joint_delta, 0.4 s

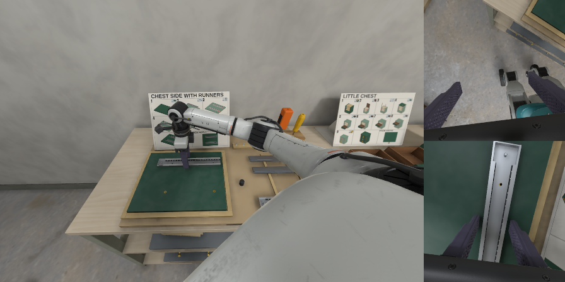R joints 62 31 -61 72 -117 95 -20, 559 -239 848, 0 0 -100, 80 -60 0, 58. L joints 120 58 -84 120 -59 108 -112, 330 240 1146, 0 0 -100, 0 -100 0, 128. Torso joints 384. Base. Head -39 41. Camera 136 -53 1361, 59 -47 -66, -63 -78 0

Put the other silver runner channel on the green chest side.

R487595527658542553555500 B500500500
